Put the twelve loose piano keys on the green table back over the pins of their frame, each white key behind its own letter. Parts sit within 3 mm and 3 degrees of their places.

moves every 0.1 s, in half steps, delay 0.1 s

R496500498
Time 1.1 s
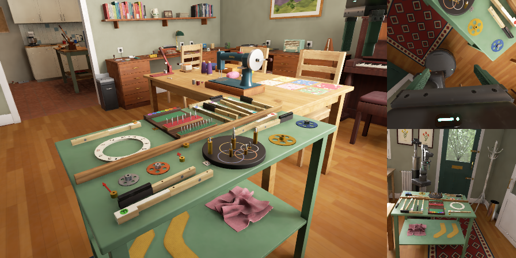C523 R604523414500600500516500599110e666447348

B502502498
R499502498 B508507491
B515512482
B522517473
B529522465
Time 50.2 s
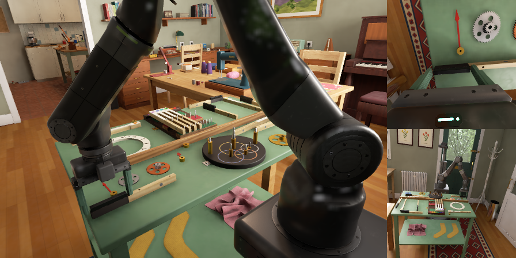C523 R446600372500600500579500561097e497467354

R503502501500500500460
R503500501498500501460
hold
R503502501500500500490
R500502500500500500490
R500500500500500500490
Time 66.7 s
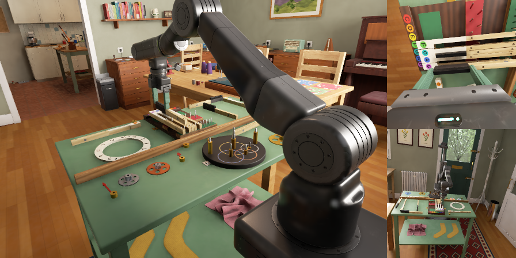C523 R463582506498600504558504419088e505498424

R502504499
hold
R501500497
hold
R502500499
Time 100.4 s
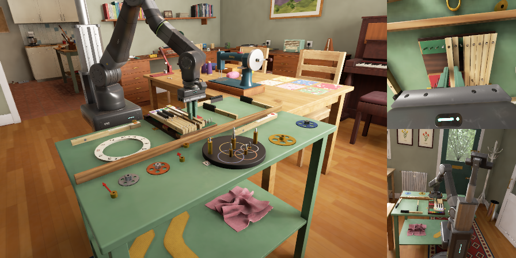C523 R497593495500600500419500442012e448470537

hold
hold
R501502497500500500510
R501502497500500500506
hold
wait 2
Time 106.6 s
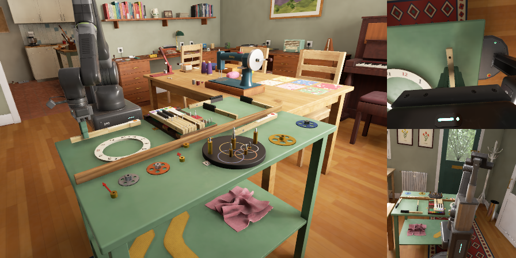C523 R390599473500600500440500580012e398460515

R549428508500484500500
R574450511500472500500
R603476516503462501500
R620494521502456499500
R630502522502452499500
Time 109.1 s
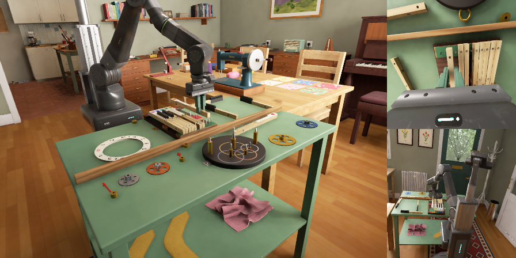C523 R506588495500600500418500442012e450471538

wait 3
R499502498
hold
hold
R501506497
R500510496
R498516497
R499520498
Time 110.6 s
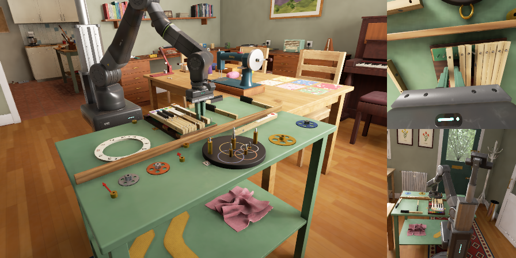C523 R506595495500600500418500442012e453474536

R501512497
hold
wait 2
R501502497500500500510
R501502497500500500506
hold
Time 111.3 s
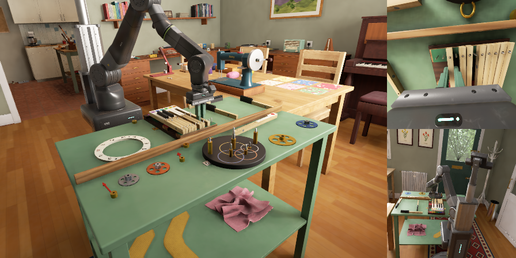C523 R506597495500600500419500442012e454476536

hold
hold
hold
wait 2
R501488497
R501472497
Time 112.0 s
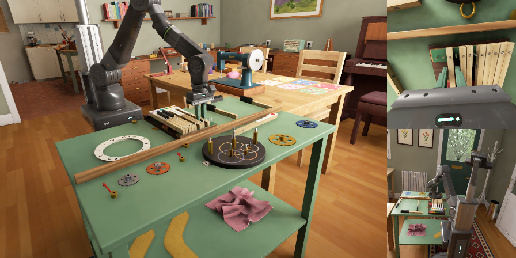C523 R506597495500600500419500442018e454476536

R505464497500504500500
R513464495500512500503
R528478488500528500500
R544494483500544500500
R559502478500560500500
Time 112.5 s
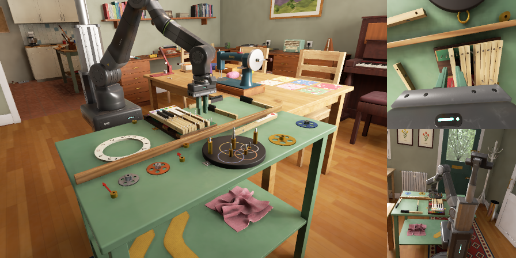C523 R509588494500600500413500451021e452473537

R572502473500574500500
R578504470500578500500
R579504472500578500500
R577502473499580498500
R577502473499580498500
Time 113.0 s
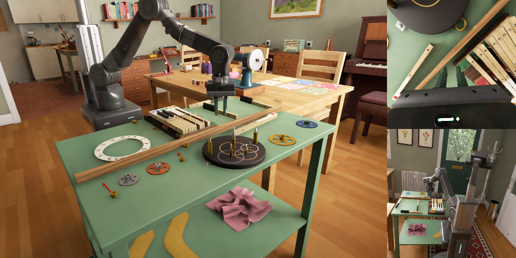C523 R528588487499600500401499517021e463486533

R572504473500574500500
R563508476500564500500
R547512481499548498500
R531516486499532498500
R515518491499516498500
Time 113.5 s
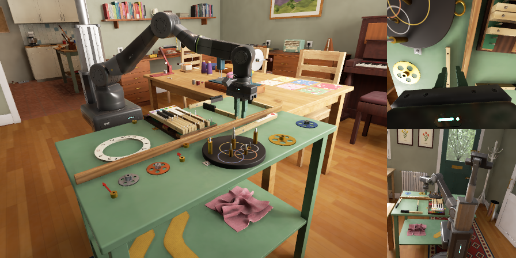C523 R546589481499600500431499572021e474503529

R504520495
R501516497502500499500
R501510497
R501504497500500500500
hold
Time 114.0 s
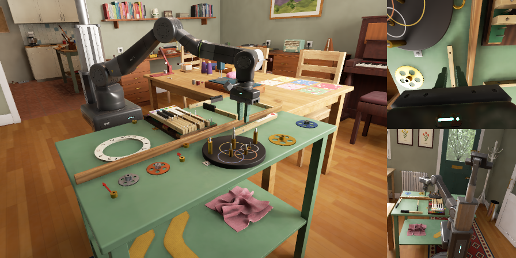C523 R548593481500600500437500577021e476506528

hold
hold
R500512496
R498522497
R499536498
R501544497
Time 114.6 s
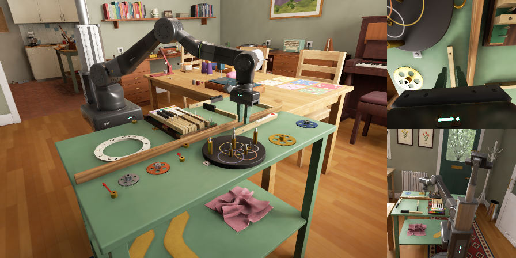C523 R548595481500600500437500577021e476507528

R501540497
R501528497
R501514497
hold
hold
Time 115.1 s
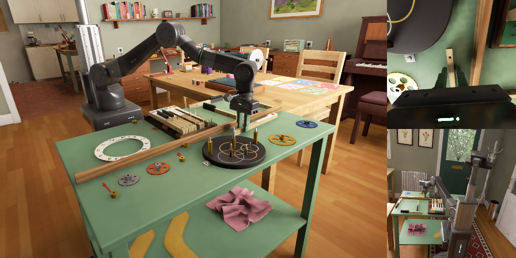C523 R548604481500600500437500577021e478511528

R501502497500500500479
hold
hold
hold
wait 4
R499486498
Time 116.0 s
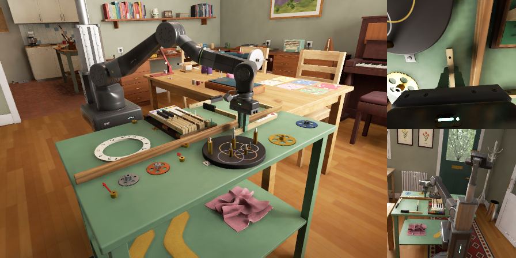C523 R548603481500600500437500577012e478511528

R499468498
R497442499502496499500
R492424502502490499500
R479428508500476500500
R465446516500460500500
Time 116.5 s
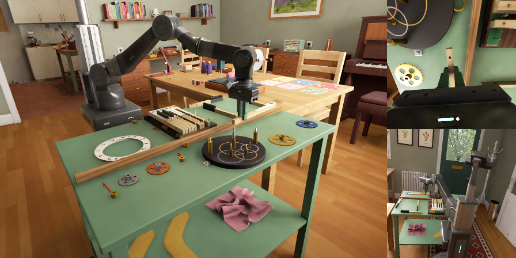C523 R547589481500600500432500573012e475504529

R451470523500442500500
R439490527501430502500
R434500530501424502500
R432502531500420500500
R432502531500420500500
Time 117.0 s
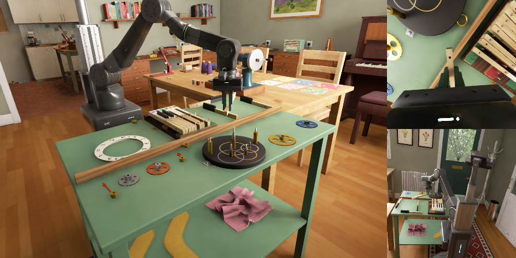C523 R531583489500600499402500519012e464486534

R433502533501420502500
R437502531501426502500
R444504527501434502500
R457510518501450502500
R474514511503468501500
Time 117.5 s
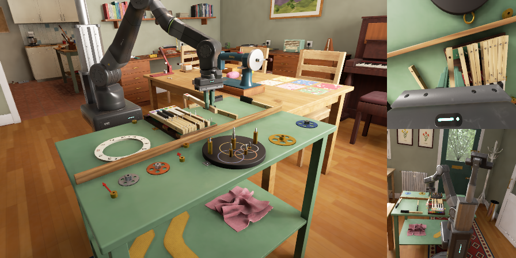C523 R514584498500600499412500452012e453473540

R489518504502484499500
R496518500500494500500
R499514498
R501508497
hold
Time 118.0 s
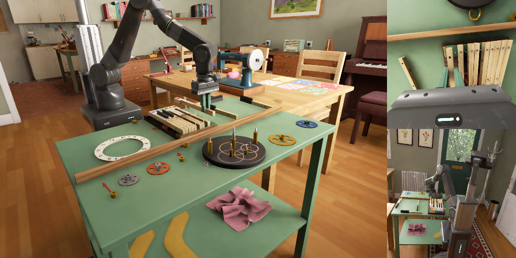C523 R511588499500600500418500442012e452473540

hold
hold
R499506498
R499510498
R499516498
R501520497
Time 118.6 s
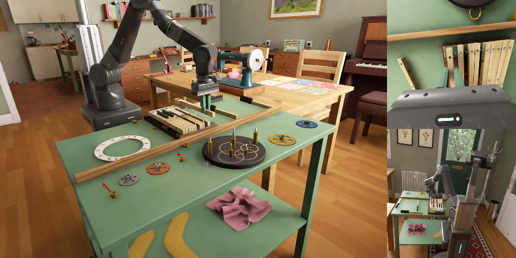C523 R511589499500600500418500442012e453473540

R501524497
R499524498
R499524498
R501522497501498502500
R501518497
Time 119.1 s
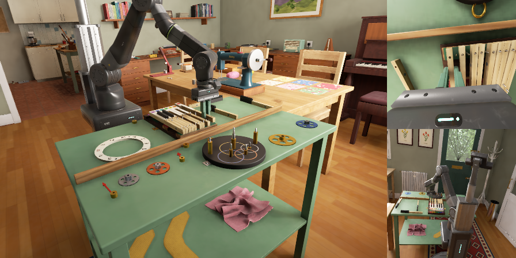C523 R511595499500600500418500442012e455476539

R499512498
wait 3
R501502497500500500510
R501502497500500500506
hold
hold
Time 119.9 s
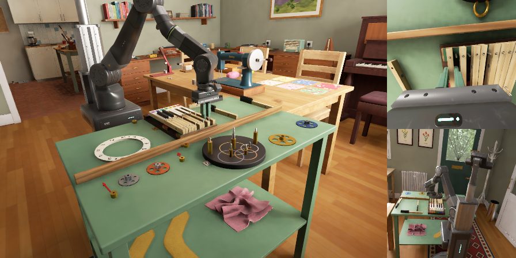C523 R511597499500600500419500442012e457477538

hold
hold
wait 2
R502486499
R501468502
R503460517
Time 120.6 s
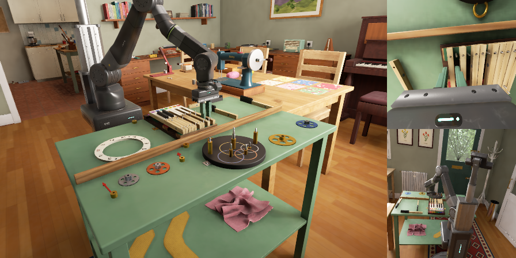C523 R512594499500600500419500442018e456476538

R508466537500500500540
R517480567500500500540
R522496592502500499540
R525500611502500499540
R525502620500500500540
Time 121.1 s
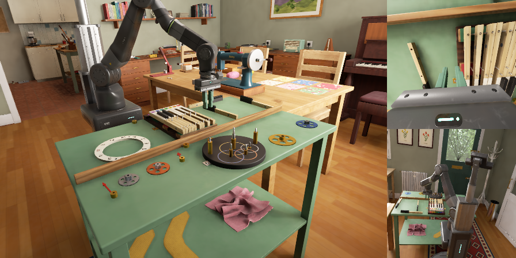C523 R515588517500600500419500442021e453471548

R526502622500502500540
R528502621503502501540
R529502622503500501525
R527502624
R526500622
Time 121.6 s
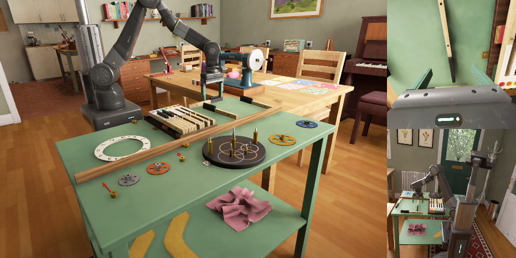C523 R523588552500600500418500442097e455470565

R528502621
R528502616502502499500
R521504606
R516508581
R512514556
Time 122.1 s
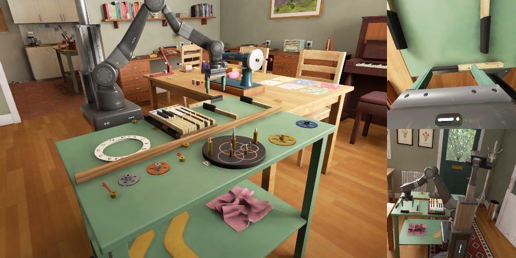C523 R529589584500600500418500443097e457473582

R508518528
R503520510
R501516497
R500510496
hold
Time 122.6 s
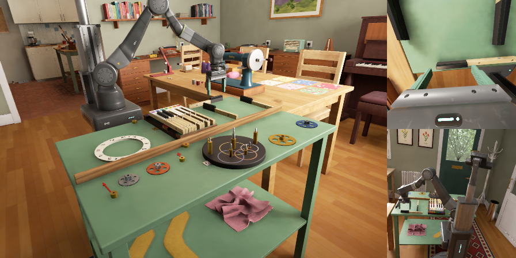C523 R531593590500600500418500443097e459477586

hold
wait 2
R499506498
R499512498
R499522498
R500528496
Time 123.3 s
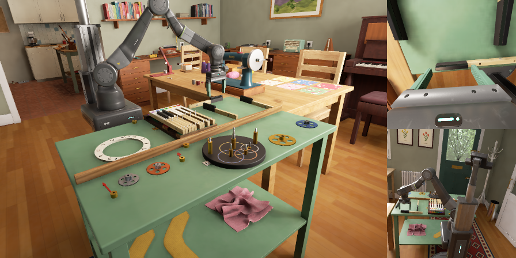C523 R531595590500600500418500443097e460477586

R500526496
R501516497
R499508498
hold
hold
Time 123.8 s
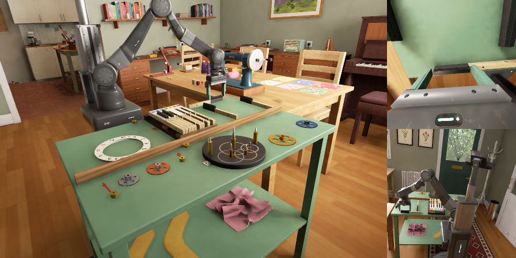C523 R531600590500600500418500443097e462480587

R501500497500500500460
R501500497500500500460
R499500498500500500460
hold
R499502498500500500490
R501502497500500500490
R501502497500500500490
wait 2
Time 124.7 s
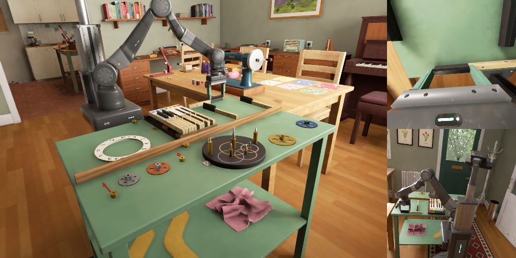C523 R531600590500600500418500443088e462480587

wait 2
R499486498
R498468497
R498442492500496500500
R494424485500492500500
R482424469500480500500
R469438449500466500500
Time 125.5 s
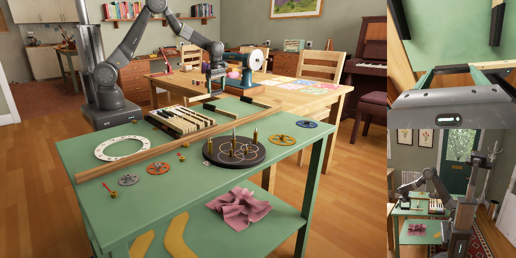C523 R530588589500600500420500440088e456474585

R453464426503450501500
R443486408503438501500
R437498398500432500500
R436500396500430500500
R436502396502428499500
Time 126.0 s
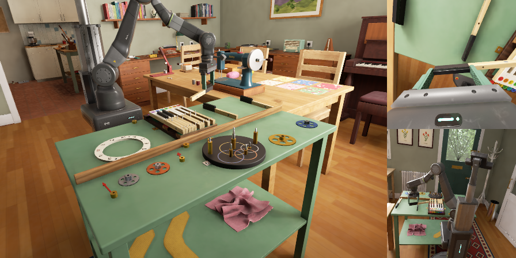C523 R517579568501600502458502409088e445463573

R436502396502428499500
R433502396501430502500
R436500396499430503500
R440502403500434500500
R447504415500442500500
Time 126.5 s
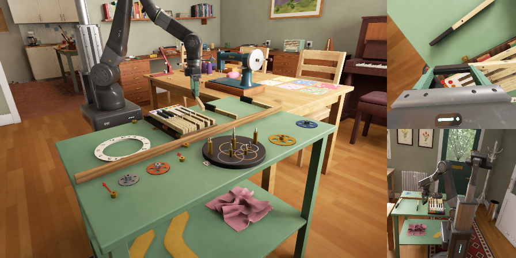C523 R499579540499600504525504403088e436458560

R459510436498456501500
R473514455498470501500
R488516477500484500500
R497518490
R501514497
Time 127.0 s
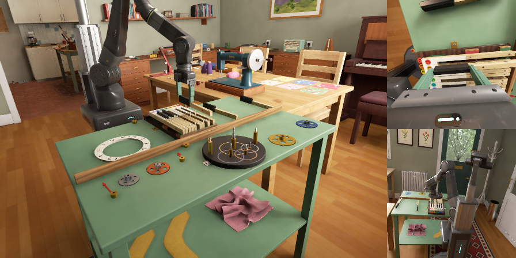C523 R489581525498600504558504419088e434458554

R501510497
hold
hold
hold
R500504500
R500508500
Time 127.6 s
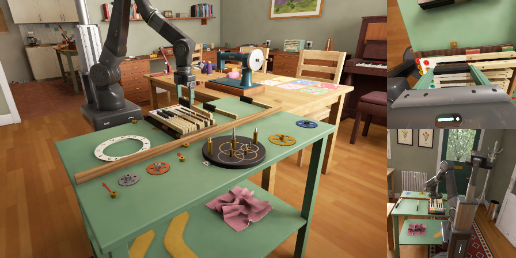C523 R489583524498600504558504419088e435459553

R501514497
R501520497
R501524497
R499526498
R499526498497500499500
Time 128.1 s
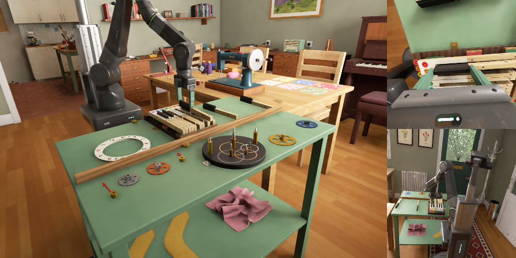C523 R489587525498600504558504419088e438460553

R500524500496500498500
R500520500496500498500
R500514500496500498500
R499508498
R501504497499500498500
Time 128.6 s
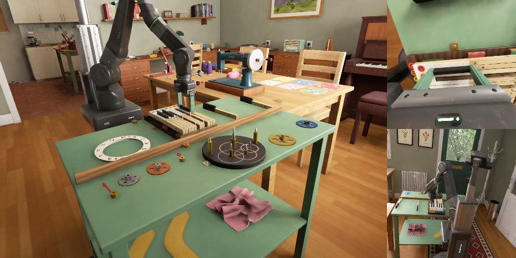C523 R489593525499600501558501419088e441462553

hold
hold
R501502497500500500510
R501502497500500500506
hold
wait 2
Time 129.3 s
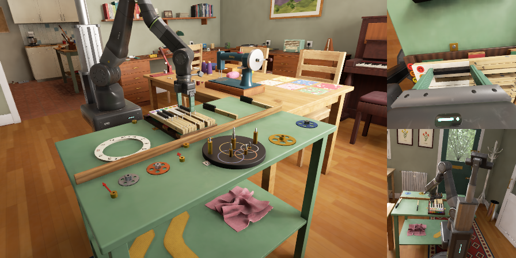C523 R489593525500600500558500419099e441462553

hold
hold
hold
R499484498
R504468502
